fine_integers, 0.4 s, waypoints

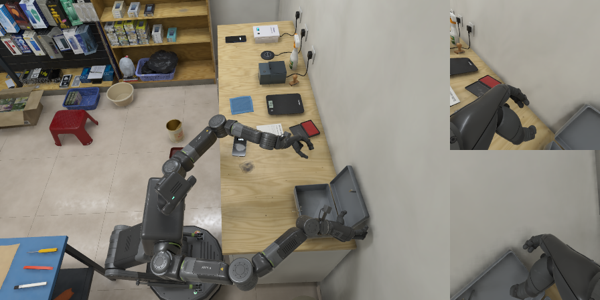R 839 -94 1096, 70 58 -42, 64 -77 1, 80, tips 15 0 124, 24 94 125, 6 95 125, -10 40 66, -21 39 60. L 721 267 1082, 70 -46 -55, -53 -85 4, 45, tips 15 -17 124, 24 -75 125, 6 -78 125, -10 -40 66, -22 -39 60. Base. Camera 365 -552 2275, -3 58 -81, 100 -2 -5
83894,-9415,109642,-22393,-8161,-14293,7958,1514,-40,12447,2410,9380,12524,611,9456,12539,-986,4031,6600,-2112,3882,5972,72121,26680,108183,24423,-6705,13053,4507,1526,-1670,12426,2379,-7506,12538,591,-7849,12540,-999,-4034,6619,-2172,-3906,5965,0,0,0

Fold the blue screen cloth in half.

81613,-10532,109717,-22402,-8142,-14296,7941,1538,45,12441,2405,9380,12524,616,9475,12540,-990,4038,6597,-2083,3874,5977,66760,36976,106271,26595,-5402,10717,3305,1525,-2253,12427,2378,-6934,12537,590,-7101,12540,-1006,-4066,6630,-2152,-3906,5976,1,3,0
